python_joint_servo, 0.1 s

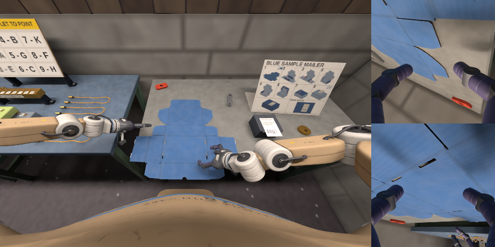R joints 58 38 -106 127 -21 -59 -5, 310 -98 850, 46 38 -80, -72 69 -8, 74, tips 0 -45 146, 0 46 147. L joints 72 53 -115 95 -4 -1 25, 468 219 861, 47 -58 -67, 28 81 -51, 50, tips 0 33 146, 0 -33 147. Torso joints 553. Base. Head 0 54. Camera 91 1 1412, 58 0 -81, 0 -100 0
right.servo_j([1.006, 0.671, -1.846, 2.212, -0.365, -1.038, -0.094])
right.gripper.move(0.074)
right.move_thumb(0.000, -0.045, 0.146)
right.move_index(0.000, 0.046, 0.147)
left.servo_j([1.264, 0.922, -2.004, 1.653, -0.077, -0.014, 0.437])
left.gripper.move(0.050)
left.move_thumb(0.000, 0.033, 0.146)
left.move_index(0.000, -0.033, 0.147)
torso.move(0.553)
base.move(0.000, 0.000, 0.000)
head.move(-0.001, 0.948)

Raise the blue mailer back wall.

right.servo_j([1.010, 0.560, -1.879, 2.244, -0.442, -1.041, -0.053])
right.move_index(0.000, 0.045, 0.146)
left.servo_j([1.194, 0.899, -1.948, 1.470, -0.017, 0.273, 0.544])
